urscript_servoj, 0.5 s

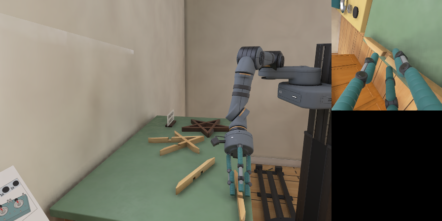R joints 19 -69 76 84 -28 -39 -125, 514 477 34, 18 74 -65, 77 -51 -38, 38. Torso joints 883. Base. Camera 768 1199 486, -3 -97 -24, -100 4 -3
servoj([0.3257, -1.2081, 1.3341, 1.4717, -0.4829, -0.6744, -2.1835])
rq_move(180)
set_torso([0.883])
set_base([0.000, 0.000, 0.0000])

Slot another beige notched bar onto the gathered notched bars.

servoj([0.3225, -1.2054, 1.3453, 1.4626, -0.4781, -0.6757, -2.1865])
rq_move(255)
